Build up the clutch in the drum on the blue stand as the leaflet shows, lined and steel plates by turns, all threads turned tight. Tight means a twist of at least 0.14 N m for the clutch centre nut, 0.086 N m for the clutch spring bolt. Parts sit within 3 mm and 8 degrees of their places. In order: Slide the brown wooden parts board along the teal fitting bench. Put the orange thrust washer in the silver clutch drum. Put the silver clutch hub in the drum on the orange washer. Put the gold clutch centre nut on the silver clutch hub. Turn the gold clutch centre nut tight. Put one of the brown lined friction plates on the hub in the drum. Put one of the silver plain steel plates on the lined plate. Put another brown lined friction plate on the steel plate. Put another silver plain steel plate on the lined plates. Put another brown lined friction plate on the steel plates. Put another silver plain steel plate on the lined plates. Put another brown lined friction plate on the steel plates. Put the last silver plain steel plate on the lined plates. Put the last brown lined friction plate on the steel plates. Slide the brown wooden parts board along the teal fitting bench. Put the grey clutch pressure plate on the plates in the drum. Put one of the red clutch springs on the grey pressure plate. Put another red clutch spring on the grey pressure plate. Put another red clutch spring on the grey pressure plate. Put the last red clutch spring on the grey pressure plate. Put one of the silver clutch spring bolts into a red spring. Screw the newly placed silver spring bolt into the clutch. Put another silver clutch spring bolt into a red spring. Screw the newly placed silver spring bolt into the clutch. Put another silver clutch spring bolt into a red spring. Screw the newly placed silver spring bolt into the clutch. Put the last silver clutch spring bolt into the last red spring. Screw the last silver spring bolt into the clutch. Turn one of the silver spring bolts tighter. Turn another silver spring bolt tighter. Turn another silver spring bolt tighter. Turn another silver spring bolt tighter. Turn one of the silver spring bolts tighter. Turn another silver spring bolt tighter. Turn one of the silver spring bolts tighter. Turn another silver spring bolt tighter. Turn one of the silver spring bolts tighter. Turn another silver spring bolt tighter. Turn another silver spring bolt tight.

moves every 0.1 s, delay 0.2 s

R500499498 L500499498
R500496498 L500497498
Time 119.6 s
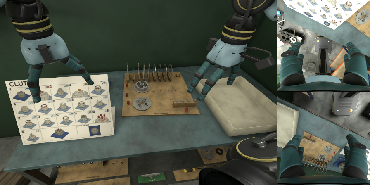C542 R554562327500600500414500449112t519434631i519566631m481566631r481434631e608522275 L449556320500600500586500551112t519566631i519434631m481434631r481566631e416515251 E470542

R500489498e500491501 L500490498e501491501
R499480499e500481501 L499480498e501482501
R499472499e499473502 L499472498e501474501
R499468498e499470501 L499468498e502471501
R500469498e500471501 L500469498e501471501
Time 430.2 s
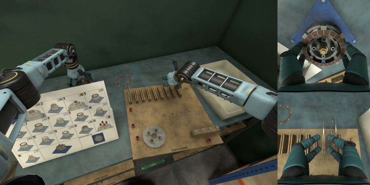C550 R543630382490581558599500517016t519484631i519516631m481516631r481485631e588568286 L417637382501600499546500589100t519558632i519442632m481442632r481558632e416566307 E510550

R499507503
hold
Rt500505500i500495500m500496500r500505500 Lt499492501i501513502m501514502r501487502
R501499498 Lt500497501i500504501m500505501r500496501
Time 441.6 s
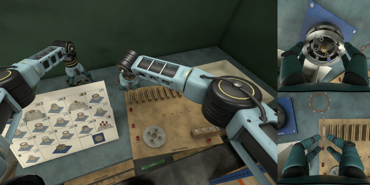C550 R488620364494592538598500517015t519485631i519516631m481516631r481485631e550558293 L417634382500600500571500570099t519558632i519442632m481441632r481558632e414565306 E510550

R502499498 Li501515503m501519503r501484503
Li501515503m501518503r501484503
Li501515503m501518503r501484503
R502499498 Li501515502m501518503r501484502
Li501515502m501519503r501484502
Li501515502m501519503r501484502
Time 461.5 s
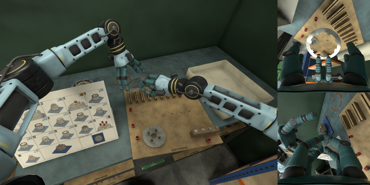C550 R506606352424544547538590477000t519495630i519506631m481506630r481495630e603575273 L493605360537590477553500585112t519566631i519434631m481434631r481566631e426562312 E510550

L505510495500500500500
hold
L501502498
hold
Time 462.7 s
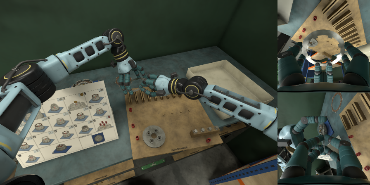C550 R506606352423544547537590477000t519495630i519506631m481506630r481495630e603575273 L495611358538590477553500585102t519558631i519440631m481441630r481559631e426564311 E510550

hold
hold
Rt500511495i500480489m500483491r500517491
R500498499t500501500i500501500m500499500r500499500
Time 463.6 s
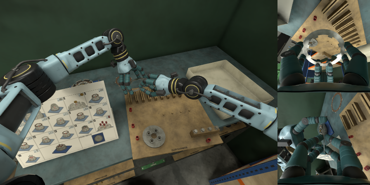C550 R506606352423544547537590477002t519492631i519510631m481510631r481492631e603575273 L495611358538590477553500585100t519558632i519442632m481442631r481558631e426564311 E510550

R537480476499500498500i500502500 L477504510501497504500
R545480473496500493500 L463508519502494507500
R551482471492499486500 L452511527502493509500
R557486470488499479500 L445513533503491511500
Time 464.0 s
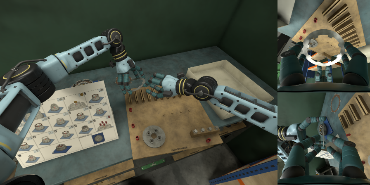C550 R515601347424545547538589476015t519485631i519516631m481516631r481485631e611571265 L492612360536591478551501586100t519558632i519442632m481442631r481558631e425563311 E510550

R560488469486498474500 L442514535503491511500
R563490468484498471500 L440514534504491512500
R564490468483498470500 L438514531504491512500
R564490468482498470500 L436514526504490512500
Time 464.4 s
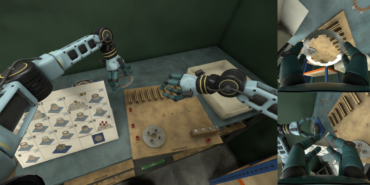C550 R532597338435564541556576468015t519484631i519515631m481516631r481484631e619562257 L475616371528594483543504590100t519558632i519442632m481442631r481558631e425562312 E510550

R564491468482497470500e506475492 L434514521504490512500
R564491467482497470500 L432514514505490511500
R563491467482497470500 L430514509505490511500
R562491467482498470500 L429514504506490511500
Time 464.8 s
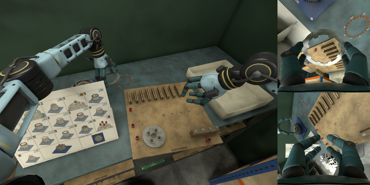C550 R552595329458587527576549458015t519484631i519515631m481516631r481484631e622554253 L455621379518598488533505594100t519558632i519442632m481442631r481558631e424561311 E510550

R558492468482498471500 L428515501506490511500
R550493473484498476500 L429516500506490511500
R539495479487498481500 L433517501505490510500
R525496487492499487500 L449520501504493507500
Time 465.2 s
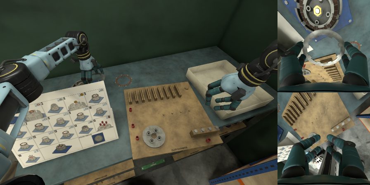C550 R572594319486599509587517454015t519484631i519515631m481516631r481484631e623551251 L434626382508600495522503597100t519558632i519442632m481442631r481558631e415562308 E510550

R513498492 L466523501503495505500
L483519500
hold
hold
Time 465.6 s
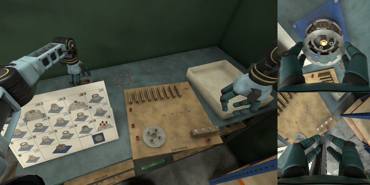C550 R580593314499600501589501454015t519484631i519515631m481516631r481484631e623550251 L418632382501600499515500599100t519558632i519442632m481442631r481558631e413564307 E510550

hold
hold
L500499498t499489502i501516503m501518503r501482503
L500500498
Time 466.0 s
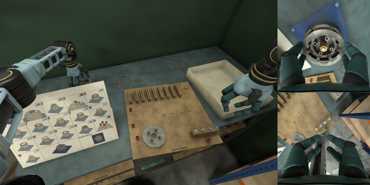C550 R580592314500600500589500454015t519484631i519515631m481516631r481484631e623550251 L417634383500600500514500599100t519558632i519441632m481442631r481558631e414565307 E510550

L500506498
L500511498t499492501i501512502m501513502r501487502
L500511498500500501500t500497501i500504501m500505501r500496501
Lt500501500i500499500m500499500r500501500
Lt500503500i500497500m500497500r500503500
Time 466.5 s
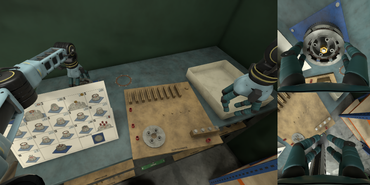C550 R580592314500600500589500454015t519484631i519515631m481516631r481484631e623550251 L417637383500600500514500599101t519558631i519441632m481442631r481558631e415566307 E510550

L500500498500500500500t500505500i500497500m500495500r500505500
Lt500507500i500496500m500493500r500506500
Lm500495500
Li500497500
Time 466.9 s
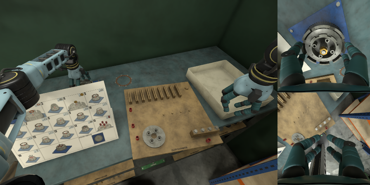C550 R580593314500600500589500454015t519484631i519515631m481516631r481484631e623550251 L417638383500600500514500599110t519563631i519437632m481437631r481564631e415566307 E510550

Li500498499
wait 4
L501499498
hold
hold
hold
L500486498
L500472498
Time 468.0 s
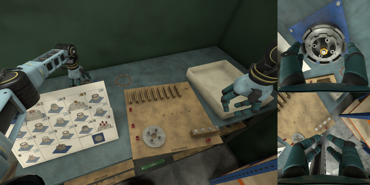C550 R580593314500600500589500454015t519484631i519515631m481516631r481484631e623550251 L417638383500600500514500599112t519567631i519434631m481434631r481566631e415566307 E510550

L500453498
L500439497
L500430498
L501426497
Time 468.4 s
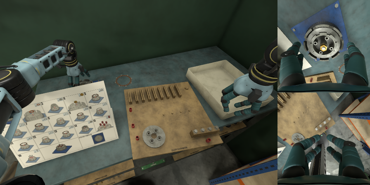C550 R580593314500600500589500454015t519484631i519515631m481516631r481484631e623550251 L417629383499600500514500599112t519566631i519434631m481434631r481566631e411561306 E510550

L504424496
L510425493
L521431487
L534438481
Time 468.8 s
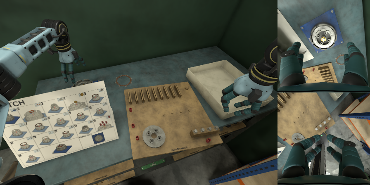C550 R580593314500600500589500454015t519484631i519515631m481516631r481484631e623550251 L417607382500600501514500599112t519566631i519434631m481434631r481566631e408553305 E510550

L547453474
L559467469
L566481465
L569490463
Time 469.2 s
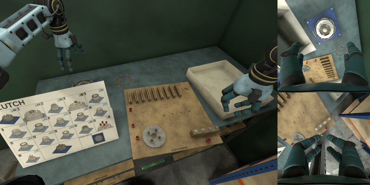C550 R580592314500600500589500454015t519484631i519515631m481516631r481484631e623550251 L428589377499600501514499599112t519566631i519434631m481434631r481566631e406547304 E510550

L571496462e509498506
L571499462
L571500462
L572500462
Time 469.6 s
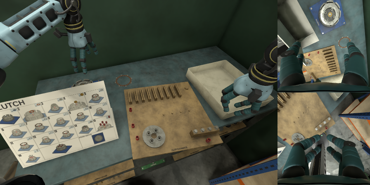C550 R580593314500600500589500454015t519484631i519515631m481516631r481484631e623550251 L448585367499600501514499599112t519566631i519434631m481434631r481566631e407547305 E510550

L571500463
L568500464
L558500469
L545500475
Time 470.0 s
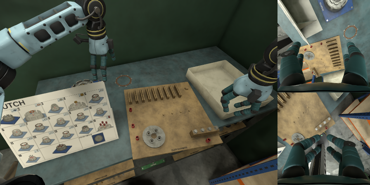C550 R580593314500600500589500454015t519484631i519515631m481516631r481484631e623550251 L470586356499600501514499599112t519566631i519434631m481434631r481566631e414547308 E510550

L529500483
hold
R499499499
hold
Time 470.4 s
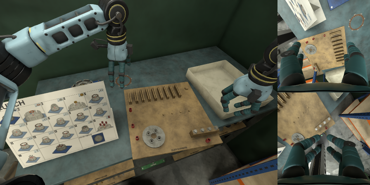C550 R580593314500600500589500454015t519484631i519515631m481516631r481484631e622550251 L484586349499600500514500599112t519566631i519434631m481434631r481566631e420547311 E510550

hold
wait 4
L498500500
hold
hold
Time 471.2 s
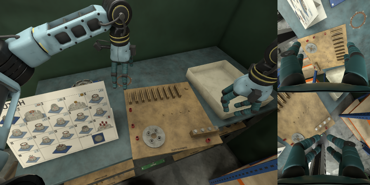C550 R580593314500600500589500454015t519484631i519515631m481516631r481484631e622550251 L485586348499600500514500599112t519566631i519434631m481434631r481566631e420547311 E510550

hold
hold
B500500496
B499501482
B497502464
